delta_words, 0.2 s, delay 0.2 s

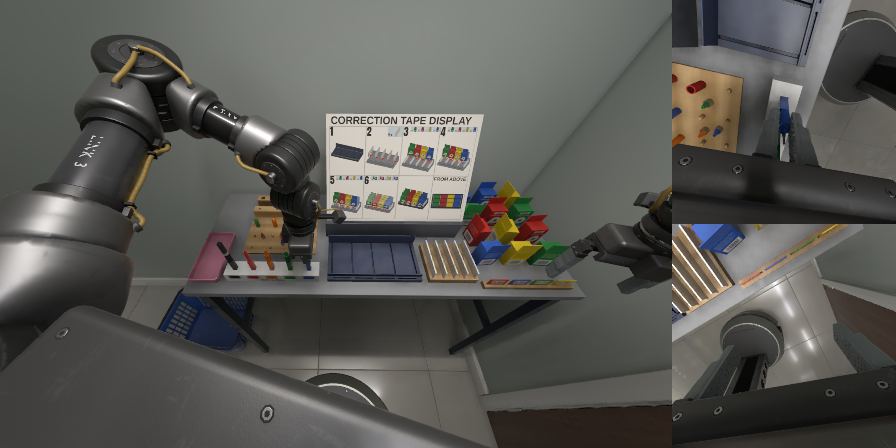R 478 387 197, 0 100 0, 96 0 -27, 110. L -75 495 316, 0 100 0, -1 0 -100, 12. Camera 597, 0 76 65, 100 0 0

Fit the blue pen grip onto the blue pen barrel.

R right 0 L down 3 open 13
